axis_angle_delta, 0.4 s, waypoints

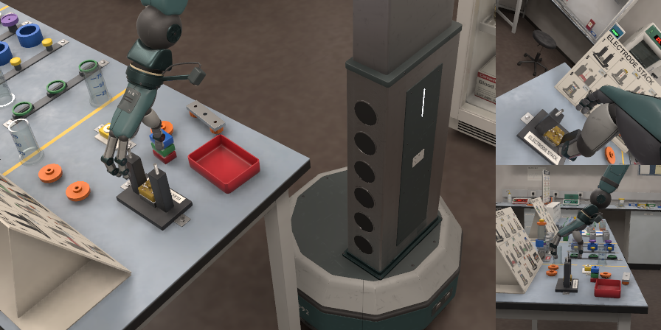R 1 644 980, 0 -1 -100, -7 100 -1, 72, tips 15 4 124, 21 90 125, 4 94 125. Base. Camera -850 1093 1826, 56 -46 -69, -70 -71 -10

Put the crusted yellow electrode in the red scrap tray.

position: 0.0 0.0 -3.2; rotation: 0.43 -0.71 -0.55 0.1; gripper: 4.8; thumb: 0.0 1.2 0.0; index: 0.0 -1.3 0.0; middle: 0.0 -1.4 0.0
base: 0.0 0.0 0.0
